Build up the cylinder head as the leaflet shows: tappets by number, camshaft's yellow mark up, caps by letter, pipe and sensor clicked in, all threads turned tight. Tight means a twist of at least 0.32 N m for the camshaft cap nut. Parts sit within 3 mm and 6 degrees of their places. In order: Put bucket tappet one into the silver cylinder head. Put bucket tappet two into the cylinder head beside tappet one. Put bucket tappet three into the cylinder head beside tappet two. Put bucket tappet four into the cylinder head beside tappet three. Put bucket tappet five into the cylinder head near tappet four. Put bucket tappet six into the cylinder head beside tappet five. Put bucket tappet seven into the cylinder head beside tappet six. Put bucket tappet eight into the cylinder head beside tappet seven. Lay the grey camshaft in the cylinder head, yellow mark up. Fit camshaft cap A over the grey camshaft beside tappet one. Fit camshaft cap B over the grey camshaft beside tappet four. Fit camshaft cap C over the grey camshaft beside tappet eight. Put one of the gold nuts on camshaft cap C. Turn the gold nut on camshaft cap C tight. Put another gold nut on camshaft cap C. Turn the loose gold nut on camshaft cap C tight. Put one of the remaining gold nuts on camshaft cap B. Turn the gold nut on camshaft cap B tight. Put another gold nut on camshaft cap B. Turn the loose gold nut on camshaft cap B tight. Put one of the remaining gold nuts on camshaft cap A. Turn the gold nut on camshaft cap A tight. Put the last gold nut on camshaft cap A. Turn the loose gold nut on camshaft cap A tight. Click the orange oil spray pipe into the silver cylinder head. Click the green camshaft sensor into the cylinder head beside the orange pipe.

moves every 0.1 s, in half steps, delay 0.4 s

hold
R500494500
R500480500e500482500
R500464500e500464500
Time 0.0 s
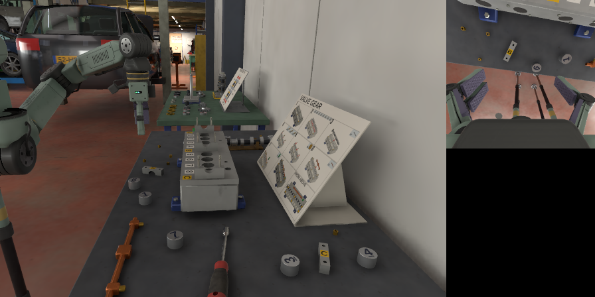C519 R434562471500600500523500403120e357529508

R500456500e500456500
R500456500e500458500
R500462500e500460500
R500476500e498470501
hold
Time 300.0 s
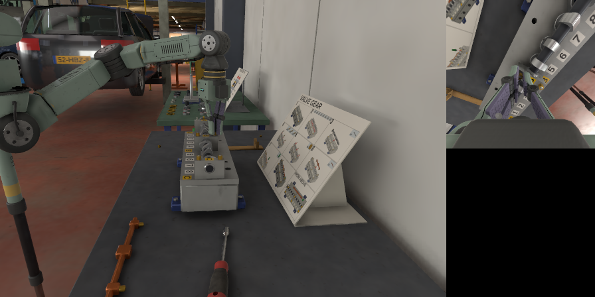C519 R490559466500600500419500442007e407513499

R500500500500614500500
R500500500500614500500
R500500500500614500500
R500500500500614500500
R500500500500614500500
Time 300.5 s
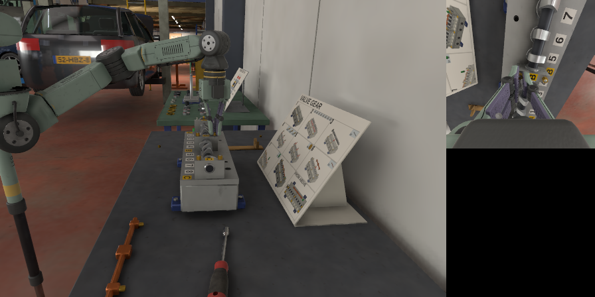C519 R490559466500600500401500484006e408516500

R502500499500616500500
R502500499500616500500
R502500499500612500500e510524502
R502500499500616500500e504508500
R502500499500614500500e499494498
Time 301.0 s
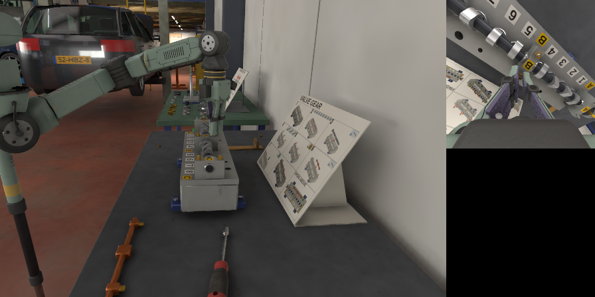C519 R491559467500600500440500580006e410522502

R501500497500614500500
R501500497500616500500
R499500498500616500500e499492498
R499500498500614500500
R499500498500612500500
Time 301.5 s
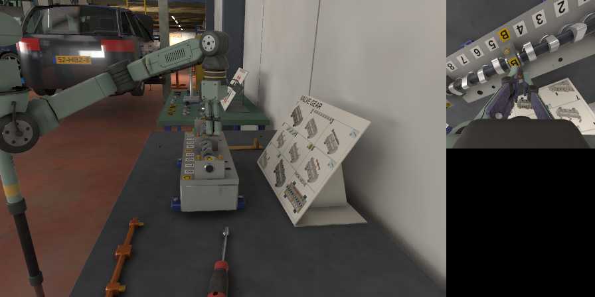C519 R491559467500600500544500590006e412525502

R499500498500616500500e499494498
R499500498500616500500
R499500498500614500500
R499500498500616500500e504508500
R499500498502614499500e496488500
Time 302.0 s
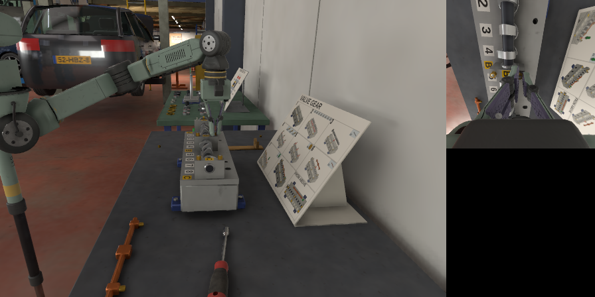C519 R491559466500600500600500503006e413526502

R499500498502614499500
R499500498500588500500
R500500500500540500500
hold
R500500500500500500500
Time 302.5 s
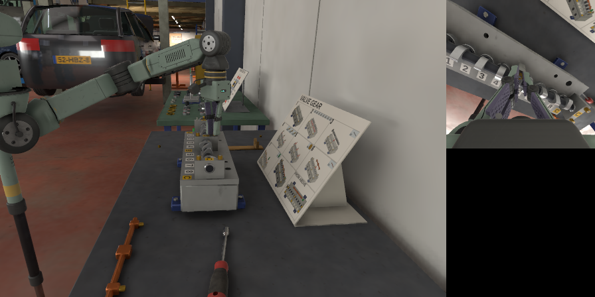C519 R491559466500600500548500412006e412525502

hold
R500500500500500500510
hold
hold
hold
hold
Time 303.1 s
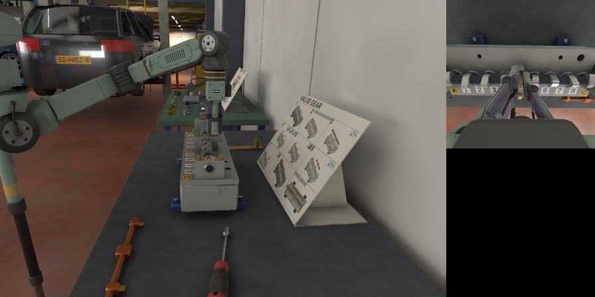C519 R491559466500600500510500401006e413526502

hold
R500500500500476500500
R501500502500430500500
R501498502500400500500
R501498502500392500500
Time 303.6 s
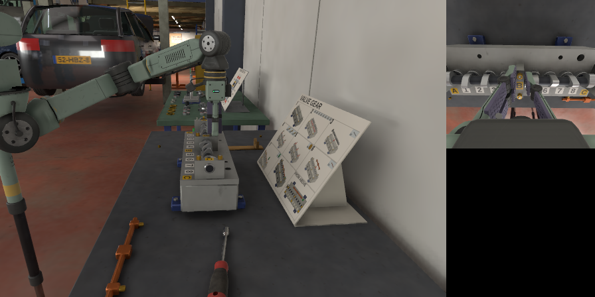C519 R491559466500600500510500401016e413526502

R501500502500390500500e491476496
R499500503500390500500
R499500503500390500500
R499500503499390498500
R497500504499388498500
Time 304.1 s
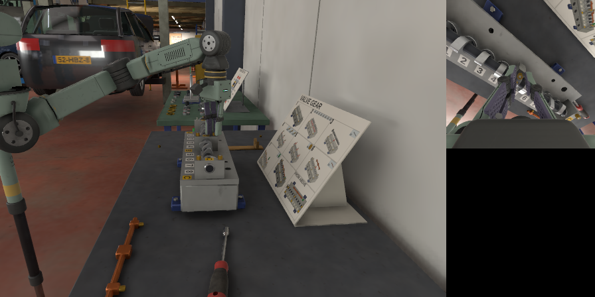C519 R491559466500600500576500435016e412523501

R496500502500392500500
R496500500498392501500e495490498
R497500499500392500500e496498500
R496500497500390500500e496500502
R495498496500390500500e499502503
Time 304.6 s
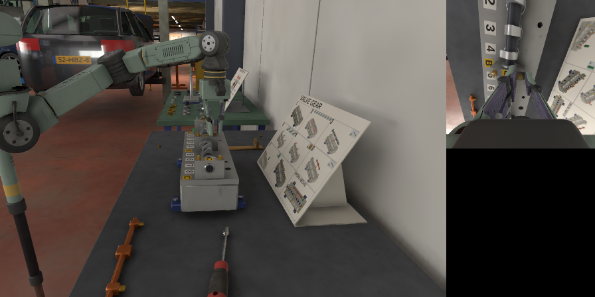C519 R491559467500600500594500534016e409517501

R498500496500388500500
R498502496500392500500e500500500
R500500496500392500500e500502500
R500500496500392500500e502500499
R502498495500388500500e504502498
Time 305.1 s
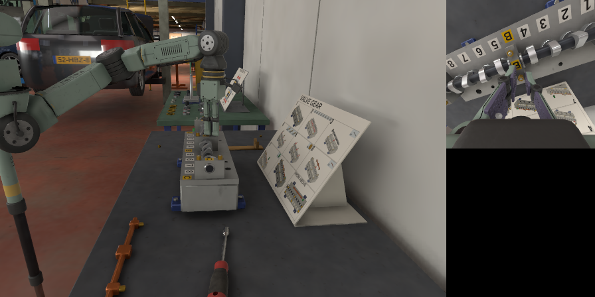C519 R490559466500600500518500598016e408516500

R503500494500390500500
R504500495500418500500
R501500497500458500500
R500500500
hold
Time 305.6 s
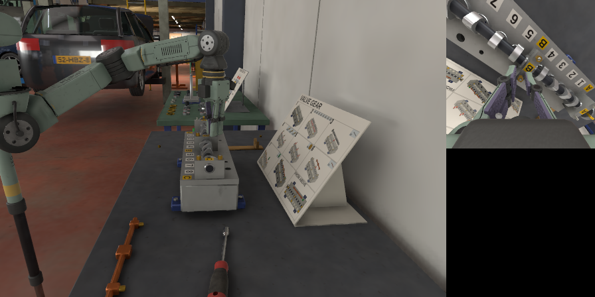C519 R490559465500600500424500565016e408515500

hold
R500500500500500500484
hold
hold
hold
hold
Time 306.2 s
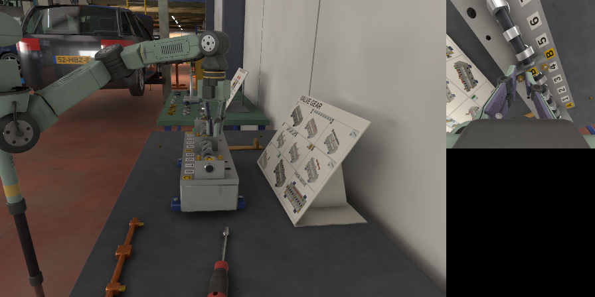C519 R490559465500600500409500541016e408513499

hold
hold
hold
R498500501500526500500
R496500502500572500500
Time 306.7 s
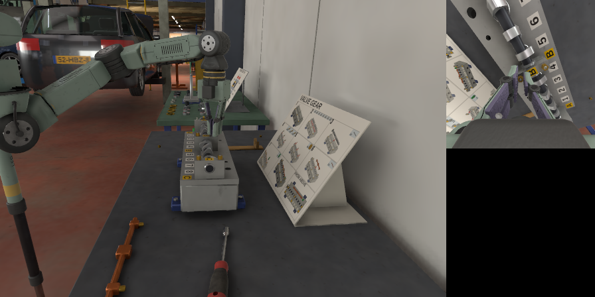C519 R490559465500600500409500541009e408513499

R496500505500602500500
R496500505500614500500
R498500505500614500500
R498500505500614500500
R501500506500614500500
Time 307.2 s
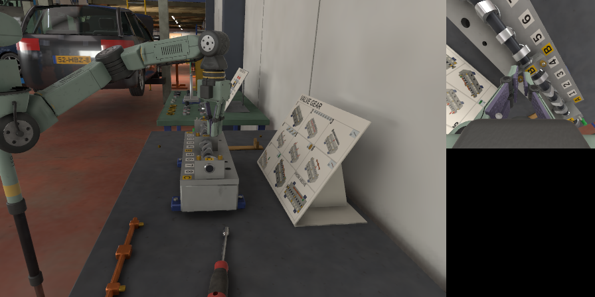C519 R490559465500600500422500563009e408515500

R501500506500616500500
R503500505500612500500
R505500504500612500500
R505500502500614500500e504504498
R505500502500616500500
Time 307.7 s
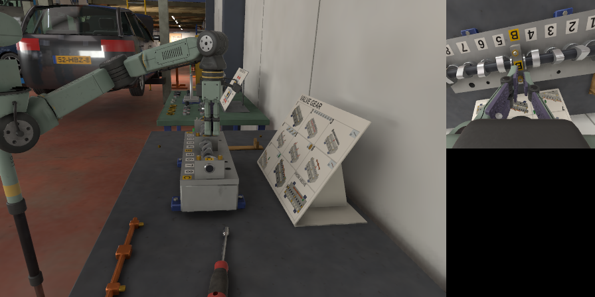C519 R489559467500600500519500598009e410522502

R505500502500616500500
R506500499500612500500e507506496
R505500497500614500500e500490496
R505500497500616500500
R504500495500616500500
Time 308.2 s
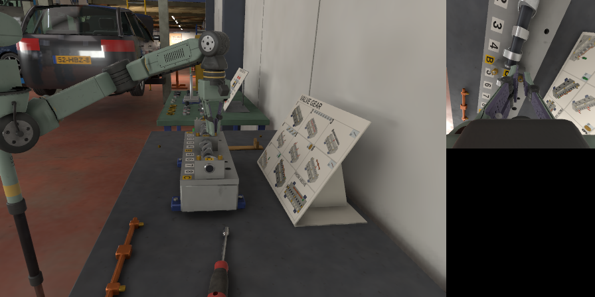C519 R490559468500600500596500529009e411525503

R503500494500612500500e504500495
R503500494500614500500e499486494
R501500493500614500500
R500500496500590500500
R501500497500546500500
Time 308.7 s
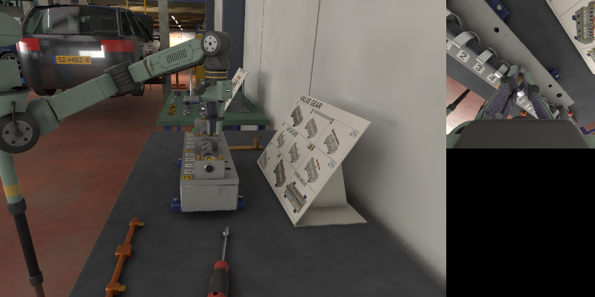C519 R492559468500600500570500429009e413526502

hold
R500500500
hold
R500500500500500500510
R500500500500502500509
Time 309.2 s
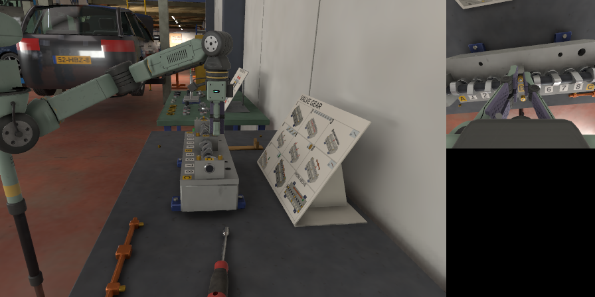C519 R492559466500600500495500400010e414526501

R500500500500502500500
hold
R500500500
hold
hold
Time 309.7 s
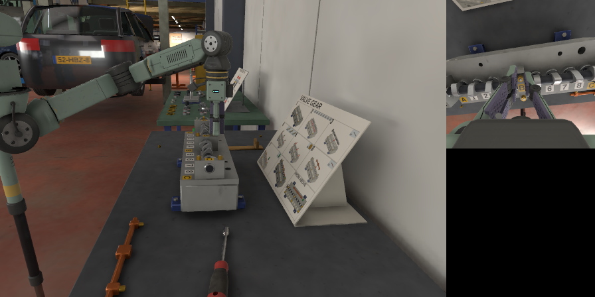C519 R492559466500600500494500400016e413526501

hold
R493476508500490500500
R486456521500476500500
R469466544500450500500
R453492561500428500500
R447506571500418500500
R447508571498416501500
R447510571498418501500
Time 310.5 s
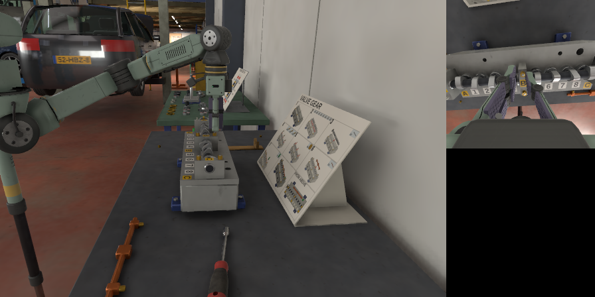C519 R491554468500600500503500400019e412523501

R448512573500416500500e428486531
R447510571501416502500
R445510572500414500500
R449510570500418500500
R449510572498418501500
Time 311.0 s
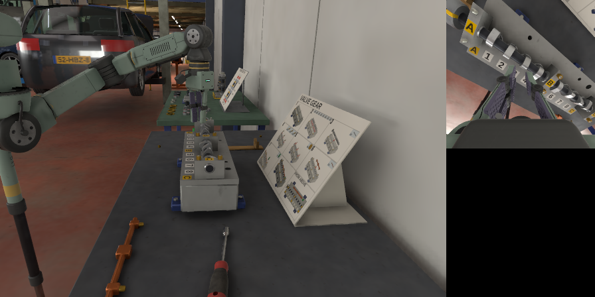C519 R477555487501600500571499430019e394521513

R447510571498416501500
R445510572500416500500
R447510571501416502500e447512514
R447510571501416502500e451518514
R446512573500414500500e446504505
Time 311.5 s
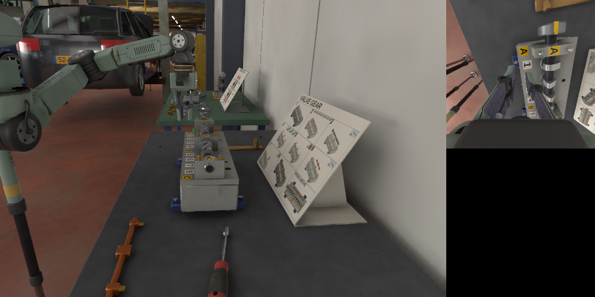C519 R462558507501600500600499502019e375518518

R448512573500416500500
R447520571500416500500
R447532571500416500500
R449552570500418500500
R453570565500424500500
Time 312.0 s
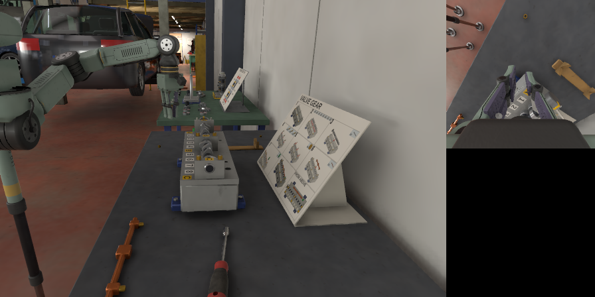C519 R447561527500600500567500574019e359519521

R464590548501442502500
R475598534501462502500
R489582517502480499500
R495558507502492499500
R498532501
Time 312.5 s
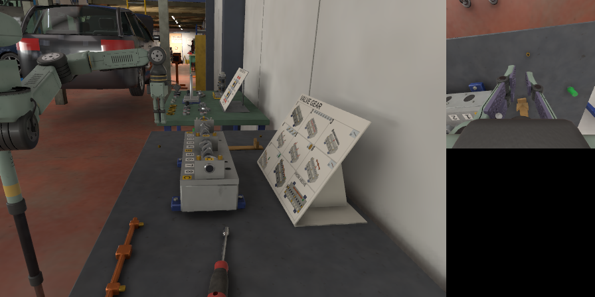C519 R433572546500600500495500600019e346522522

hold
hold
hold
R500500500
R500502500
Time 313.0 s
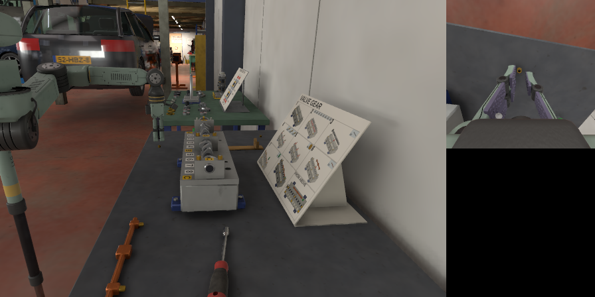C519 R429592551500600500475500597019e343529524

R501514497500504500500
R501528497500506500500
R502532499
R500530500
R500518500
hold
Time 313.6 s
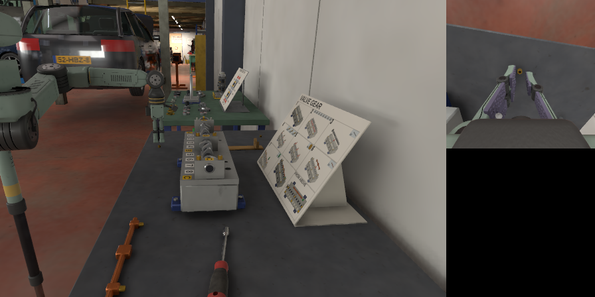C519 R429594551500600500478500597019e343530524

hold
R500498500500500500481
hold
R500500500
hold
hold
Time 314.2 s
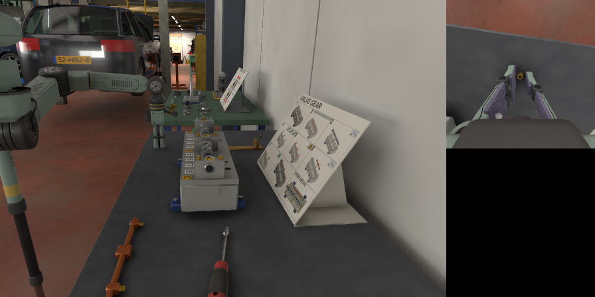C519 R429599551500600500478500598019e343533525

hold
hold
hold
hold
hold
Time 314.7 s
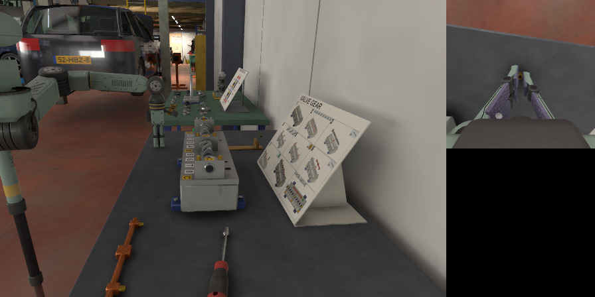C519 R429599551500600500478500598007e343533525

R502476499
R503446496500496500500
R507420492500486500500
R518404486498474501500
R531398477498454501500e530458489
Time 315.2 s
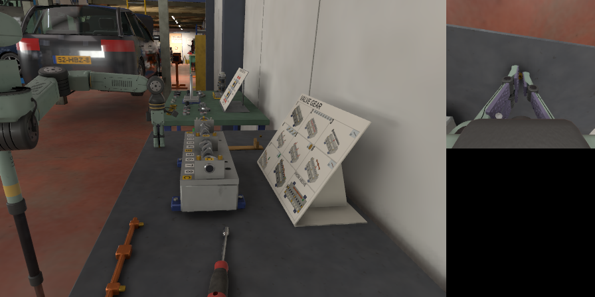C519 R429599551500600500478500598006e343533525

R540406468500438500500e538468491
R548424462500428500500e546484496
R551442460500422500500e549492499
R553456459500418500500e552498500
R552466457500418500500e549492495
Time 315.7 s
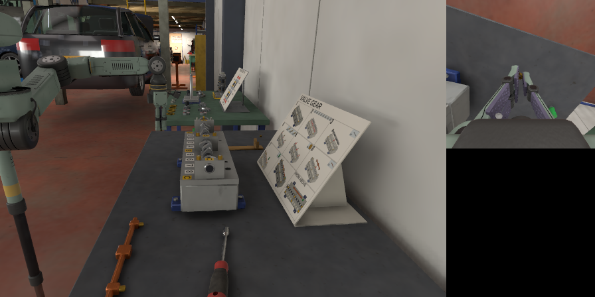C519 R433577547500600500458500591006e347522522

R550476458500420500500e550498496
R550480458500420500500e549498495
R553484459499418498500
R552484457500418500500
R551482460500420500500
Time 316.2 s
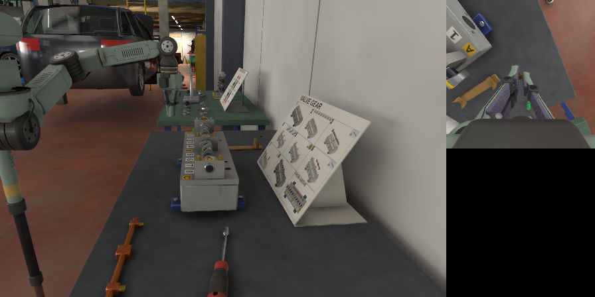C519 R447561536500600500408500539006e360519521

R553484459499420498500
R552484457499418498500e550494483
R548486459500420500500e549502486
R538502469500438500500e537502489
R526516480500458500500
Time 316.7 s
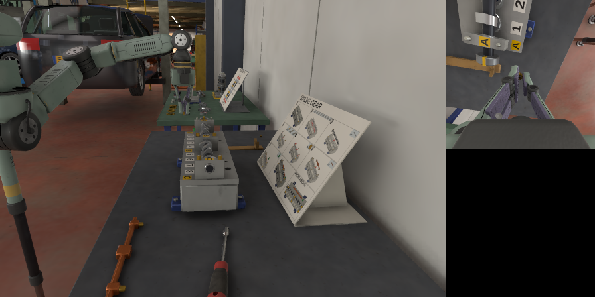C519 R461556525500600500407500464006e374514517

R513516491500478500500
hold
hold
hold
hold
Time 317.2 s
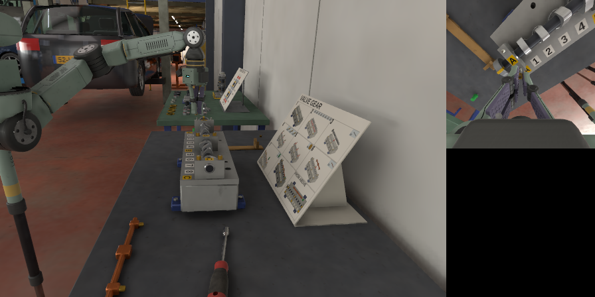C519 R473555515500600500446500416006e385513513

R499506498
R499512498
R500516500
R500514500
R500510500
